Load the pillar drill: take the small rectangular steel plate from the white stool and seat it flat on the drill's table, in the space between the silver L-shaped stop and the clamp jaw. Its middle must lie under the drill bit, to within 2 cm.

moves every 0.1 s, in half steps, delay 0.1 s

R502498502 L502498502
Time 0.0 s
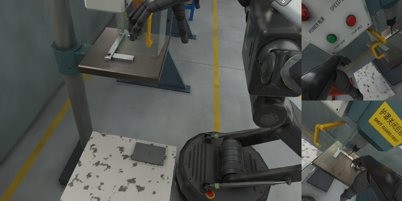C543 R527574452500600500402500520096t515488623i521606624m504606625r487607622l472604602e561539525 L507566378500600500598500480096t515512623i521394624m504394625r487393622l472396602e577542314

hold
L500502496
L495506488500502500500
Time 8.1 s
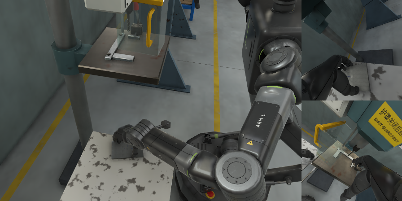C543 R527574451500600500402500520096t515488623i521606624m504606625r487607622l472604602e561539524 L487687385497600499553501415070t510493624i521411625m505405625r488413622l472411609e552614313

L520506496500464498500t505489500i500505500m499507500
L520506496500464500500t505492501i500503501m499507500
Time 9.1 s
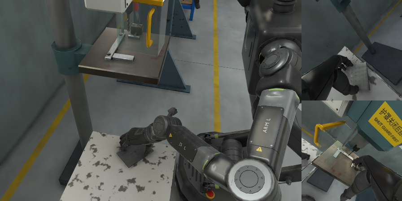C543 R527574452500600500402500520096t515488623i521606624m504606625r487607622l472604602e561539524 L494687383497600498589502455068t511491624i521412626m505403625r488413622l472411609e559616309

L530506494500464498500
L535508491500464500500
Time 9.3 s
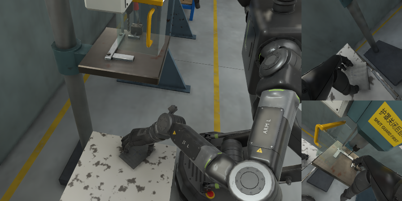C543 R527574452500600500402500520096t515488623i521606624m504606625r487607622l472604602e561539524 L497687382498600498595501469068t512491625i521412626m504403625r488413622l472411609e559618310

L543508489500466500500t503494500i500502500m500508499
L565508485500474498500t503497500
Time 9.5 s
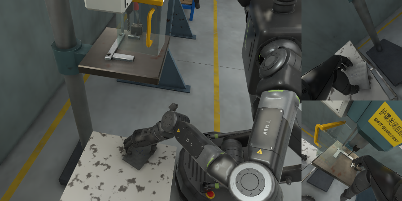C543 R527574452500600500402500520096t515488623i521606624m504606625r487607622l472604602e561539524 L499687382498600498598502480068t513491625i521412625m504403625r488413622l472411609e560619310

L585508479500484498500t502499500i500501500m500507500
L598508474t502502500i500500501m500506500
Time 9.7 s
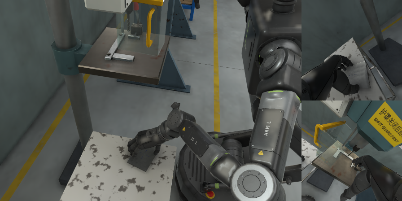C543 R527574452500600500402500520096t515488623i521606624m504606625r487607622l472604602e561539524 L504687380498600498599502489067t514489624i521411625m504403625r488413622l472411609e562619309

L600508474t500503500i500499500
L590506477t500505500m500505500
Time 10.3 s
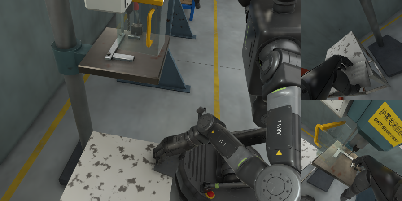C543 R527574452500600500402500520096t515488623i521606624m504606625r487607622l472604602e561539524 L526687375498600498600501492068t516490624i521411625m504404625r488413622l472411609e571610302

hold
hold
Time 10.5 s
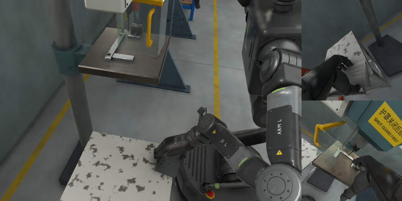C543 R527574452500600500402500520096t515488623i521606624m504606625r487607622l472604602e561539524 L526687375499600498600501492069t515491624i521410625m504404625r488413622l472411609e571609302

Lt500507500i500498500m500503500r500499500l500499500
Lt500510500i500495500m500500501r500494500l500496499
L506504500t500514500i500492500m500497500r500488500l500491497
L506504500498500502500t500513500i500493500m500496500r500488500l500491496
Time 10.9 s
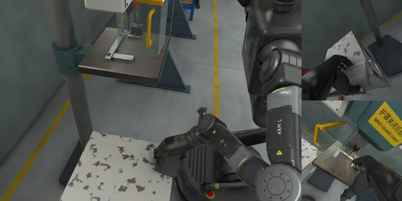C543 R527574452500600500402500520096t515488623i521606624m504606625r487607622l472604602e561539524 L526687375499600498600501492073t515494624i521408626m504404625r488412622l472409609e571609302

L504504500501502508500i500494500r500492500l500493497
L504506500501504516500i500498500m499497501
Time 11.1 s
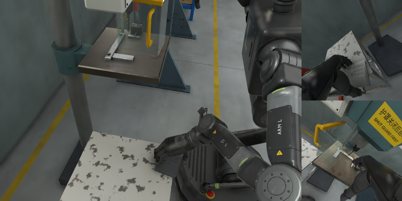C543 R527574451500600500402500520096t515488623i521606624m504606625r487607622l472604602e561539524 L527687374498600498600502492087t515504624i521402626m505402625r488403622l472403606e571610302

L504506500504506524500m499497501
L504506502504508528500m499499500
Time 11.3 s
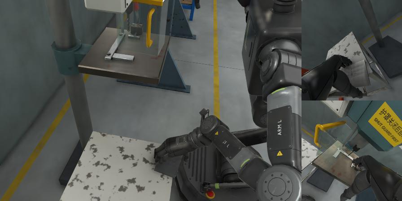C543 R527574451500600500402500520096t515488623i521606624m504606625r487607622l472604602e561539524 L527688374493600498599507491092t515507624i521399625m504400625r488400622l472401605e572610302

L504506502504508530500m500501500
L504508502506508528500
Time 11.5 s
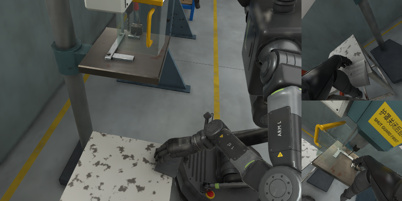C543 R527574451500600500402500520096t515488623i521606624m504606625r487607622l472604602e561539524 L527689374484599500598516489093t515507624i521400626m504398626r488400622l472400605e574610302

L504508502506508528500
L502506502506508528500
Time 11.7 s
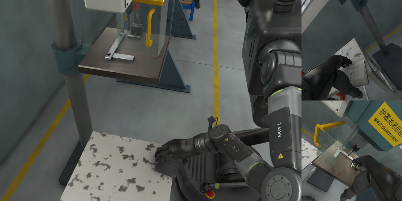C543 R527574452500600500402500520096t515488623i521606624m504606625r487607622l472604602e561539524 L527690374474597502596526486092t515507624i521400626m504399625r488400622l472400605e575611302

L502506502506508526500
L502504500504506520500
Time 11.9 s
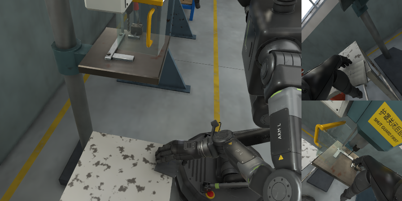C543 R527574452500600500402500520096t515488623i521606624m504606625r487607622l472604602e561539524 L526690375465594505592535484092t515507624i521400626m504399626r488400622l472400605e576612302

L502502502503504512500
hold
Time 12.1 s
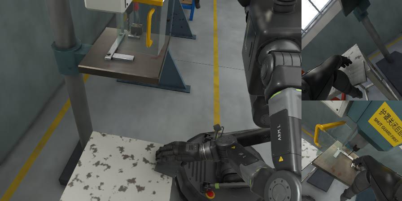C543 R527574452500600500402500520096t515488623i521606624m504606625r487607622l472604602e561539524 L526691375459591508589542483092t515507624i521400626m504399626r488400622l472400605e577613302

L500498502500500500500
hold
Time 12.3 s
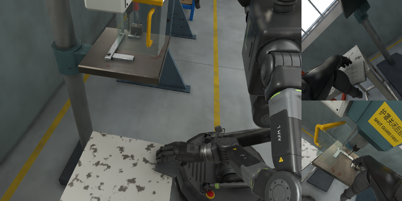C543 R527574451500600500402500520096t515488623i521606624m504606625r487607622l472604602e561539524 L526691375457590509588544482092t515507624i521400626m504399626r488400622l472400605e578613302

hold
hold
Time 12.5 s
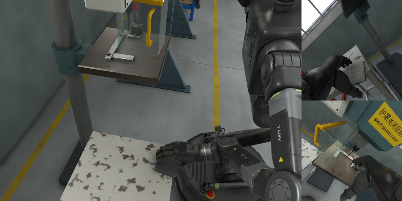C543 R527574452500600500402500520096t515488623i521606624m504606625r487607622l472604602e561539524 L526691375457590509588544483092t515507624i521400626m504399626r488400622l472400605e578613302

hold
hold
L500500500
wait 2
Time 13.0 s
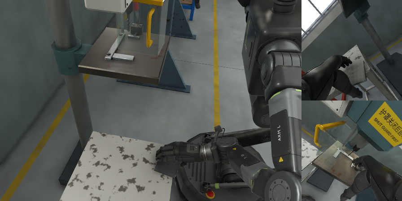C543 R527574452500600500402500520096t515488623i521606624m504606625r487607622l472604602e561539524 L526691375457590508588544483092t515507624i521400626m504399626r488400622l472400605e578613302

L500498502
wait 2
L496502494500500498500t500505499i500494499m500494500r500494500l500496498
L491506487500500496500
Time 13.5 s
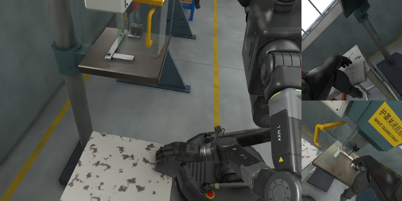C543 R527574451500600500402500520096t515488623i521606624m504606625r487607622l472604602e561539524 L526691375457590509588544483092t515507624i521400626m504399626r488400622l472400604e578613302

L491512489500500496500t500505499r500495500
L498516496498500496500e492502503
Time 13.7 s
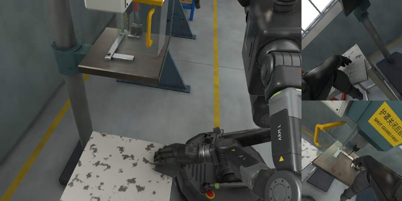C543 R527574452500600500402500520096t515488623i521606624m504606625r487607622l472604602e561539524 L525692373459591509589542483096t515511623i521395624m504394626r487394622l472397603e577613302

L508514499498500498500
L514506499500500502500
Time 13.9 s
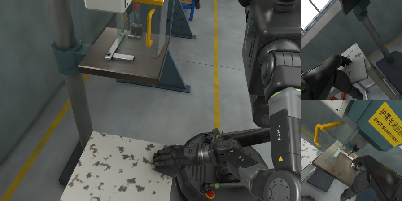C543 R527574451500600500402500520096t515488623i521606624m504606625r487607622l472604602e561539524 L525694373460591508589541482096t515513623i521394624m504394626r487393622l472396603e577613302

L520502498502500504500
L520500498502500506500
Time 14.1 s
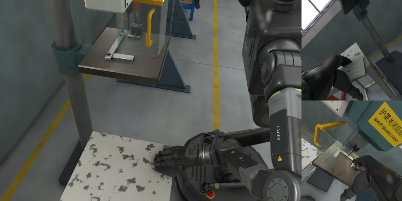C543 R527574452500600500402500520096t515488623i521606624m504606625r487607622l472604602e561539525 L526694372459591508589542483096t515513623i521394624m504394626r487393622l472396602e577613302

L516490499501500510500
L506478500501500516500m500502500
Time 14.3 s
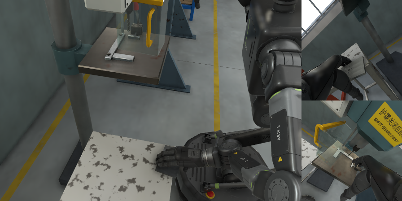C543 R527574452500600500402500520096t515488623i521606624m504606625r487607622l472604602e561539525 L528694372457590509588544483096t515513623i521394624m504392625r487393622l472396602e577613302

L500480502
L498490502502500506500
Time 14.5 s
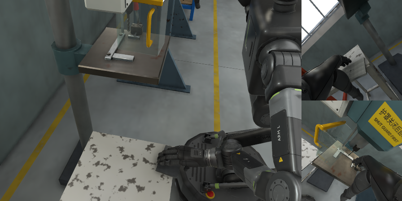C543 R527574451500600500402500520096t515488623i521606624m504606625r487607622l472604602e561539525 L528692372452587509585549483096t515512623i521394624m504393625r487393622l472396602e578613302

hold
hold
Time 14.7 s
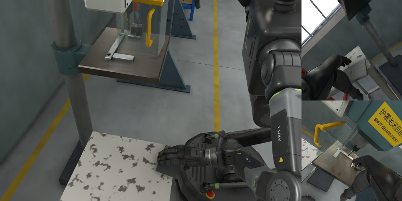C543 R527574452500600500402500520096t515488623i521606624m504606625r487607622l472604602e561539525 L528692372451587510585550483096t515512623i521394624m504394625r487393622l472396602e578613302

hold
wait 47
L504498500501502508500t500494501i500506501m500502500r500502500l500502501
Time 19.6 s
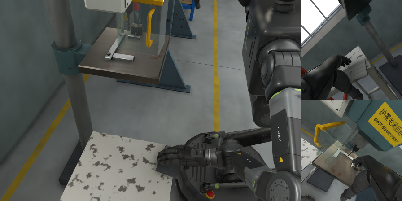C543 R527574451500600500402500520096t515488623i521606624m504606625r487607622l472604602e561539525 L528692372451587510585550483096t515512623i521394624m504394625r487393622l472396602e578613302

L506498498501506514500t500491501i500509501m500505500r500505500l500504502
L508498497504508520500t500491501i500508501
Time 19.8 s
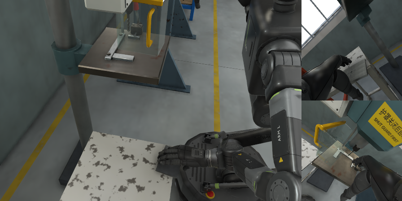C543 R527574452500600500402500520096t515488623i521606624m504606625r487607622l472604602e561539525 L528691372448585511583553483096t515509624i521398625m504395625r487395622l472398603e578613302

L508496497506508522500t500493500i500506500m500505500r500504500l500505502
L508496497506508524500t500494500i500506500m500505500r500504500l500505502
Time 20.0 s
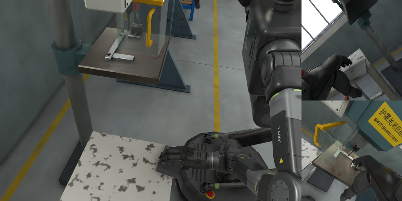C543 R527574451500600500402500520096t515488623i521606624m504606625r487607622l472604602e561539525 L529691372443581514579558481088t515503624i521403625m504398625r488398622l472403606e579614302

L508498497506510524500t500494500m500505500r500504500l500505502
L508498497506510522500t500494500i500506500m500505500r500504500l500506502
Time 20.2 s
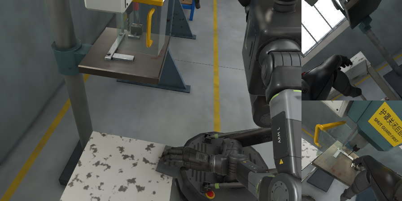C543 R527574451500600500402500520096t515488623i521606624m504606625r487607622l472604602e561539525 L529691371437576517573565480080t515500624i521407625m504401625r488400622l473408608e580615302

L508498499506510522500t500494500i500506500m500505500r500504500l500505501
L508498497508508521500t500494500i500506500m500505500r500504500l499503500
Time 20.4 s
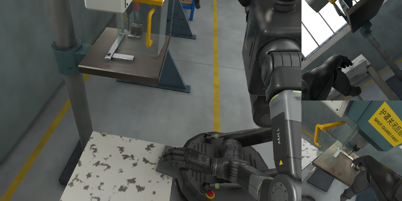C543 R527574451500600500402500520096t515488623i521606624m504606625r487607622l472604602e561539525 L530690371432571521568571479074t515496624i521410625m504404625r488403622l473413610e581617303

L508498497508508521500t500494500i500506500m500505500r500504500l499500499
L508498497508508519500t500495500i500506500m500505500r500504500l499497498
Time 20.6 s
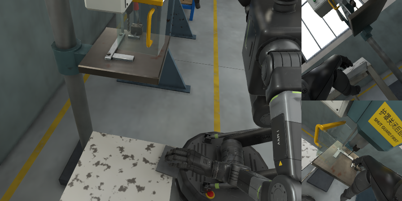C543 R527574451500600500402500520096t515488623i521606624m504606625r487607622l472604602e561539525 L531690371428565525562576479067t515493624i521414625m504408625r488405622l473417611e581618303

L506498500505506516500t500495500i500505500m500505500r500504500l499497498
Lt500496500i500505500m500505500r500504500l499495498
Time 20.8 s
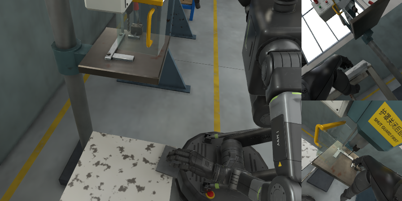C543 R527574451500600500402500520096t515488623i521606624m504606625r487607622l472604602e561539525 L531690371425559528556580480060t515490624i521418625m504411625r488408622l473418611e582620304

Lt500496500i500505500m500505500r500505500l499492498
Lt500496500i500505500m500505500r500505500
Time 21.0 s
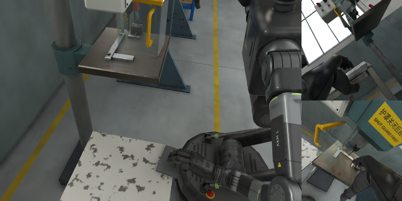C543 R527574451500600500402500520096t515488623i521606624m504606625r487607622l472604602e561539525 L531690371424557529554582480055t515487624i521420625m504414625r488410622l473417611e582621304

L500498500t500496500i500505500m500505500r500505500
Lt500496500i500505500m500505500r500505500
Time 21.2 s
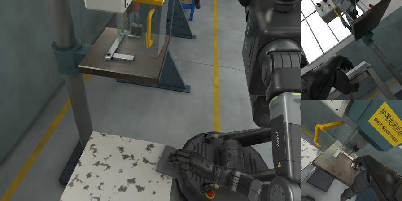C543 R527574452500600500402500520096t515488623i521606624m504606625r487607622l472604602e561539525 L531690371424558529554582480050t515485624i521423625m504417625r488413622l472411609e582621304

Li500505500m500505500r500505500
Lt500497500i500505500m500505500r500505500
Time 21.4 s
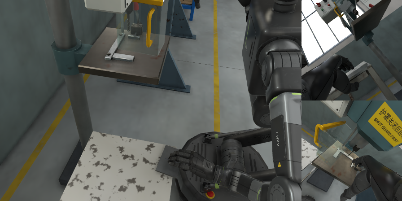C543 R527574452500600500402500520096t515488623i521606624m504606625r487607622l472604602e561539525 L531690371424558529554582480045t515483624i521427625m504420625r488416622l472410609e582621304

Lt500497500i500504500m500505500r500505500
Li500504500m500505500r500505500
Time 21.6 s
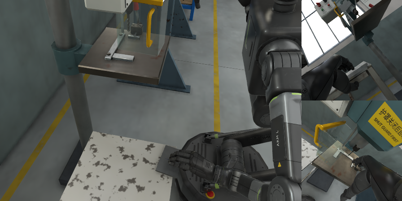C543 R527574451500600500402500520096t515488623i521606624m504606625r487607622l472604602e561539525 L531690371424558529554582480040t515481624i521430625m504423625r488419622l472410609e582621304

Lt500497500i500504500m500505500r500505500
Lt500497500i500504500m500505500r500505500
